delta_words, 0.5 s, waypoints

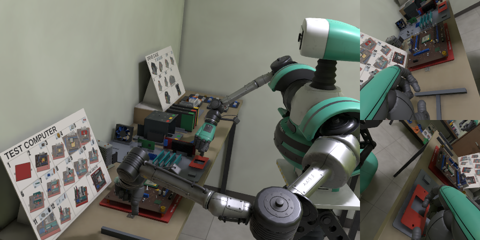R 172 707 1478, -13 99 4, -32 -1 -95, 26, tips 16 19 107, 16 75 107, 7 44 74, -10 40 66, -22 39 60. L -69 598 865, 1 100 0, 15 0 -99, 8, tips 18 -30 107, 18 -64 108, 7 -44 74, -10 -41 66, -22 -39 60. Base. Camera 1565, 3 35 94, 100 -10 0

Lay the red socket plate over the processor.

R right 1 down 28 tipaway 0 open 1t499500500i500500500m500500499l500500500 L right 0 close 1t501500499i500500500m500500500l500499500 B500500500
